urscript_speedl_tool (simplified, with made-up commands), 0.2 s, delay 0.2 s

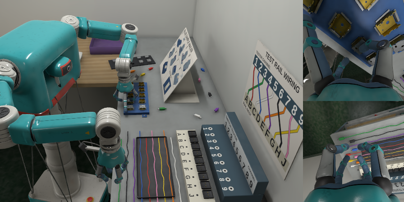R -112 704 580, -1 100 1, 83 0 56, 33, tips 0 -23 123, 22 0 123, 0 23 123, -23 0 123. L -121 845 1184, 2 100 -1, 100 -2 6, 36, tips 0 25 108, 96 0 109, 0 -24 110, -96 0 109. Base. Camera 870, 1 58 82, 100 -2 0

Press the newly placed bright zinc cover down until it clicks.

right: speedl(in_tool([0.000, 0.000, 0.000, 0.00, 0.00, 0.00]), a=5)
right: rq_move(189)
right: set_thumb([0.000, 0.000, 0.000])
right: set_index([0.000, 0.000, 0.000])
right: set_middle([0.000, 0.000, 0.000])
right: set_ring([0.000, 0.000, 0.000])
left: speedl(in_tool([0.034, 0.006, -0.046, -0.01, 0.00, 0.04]), a=5)
left: rq_move(184)
left: set_thumb([0.000, 0.002, 0.006])
left: set_index([0.027, 0.000, -0.020])
left: set_middle([0.000, -0.022, 0.012])
left: set_ring([-0.031, 0.000, -0.024])
set_base([0.000, 0.000, 0.00])
